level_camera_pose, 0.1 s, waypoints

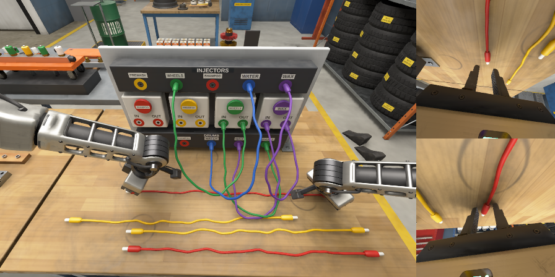R 376 538 278, 48 85 21, -39 0 92, 33. L -225 495 291, -51 85 12, -23 0 -97, 28. Base. Head 0 46. Camera 555, 0 72 70, 100 0 0
R594635320548585521461500592033 L444624323449585512477500403028 B500500500 E500500

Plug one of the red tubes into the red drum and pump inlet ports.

R594635320549585521460500592033 L444623323449585512477500403028 E497497
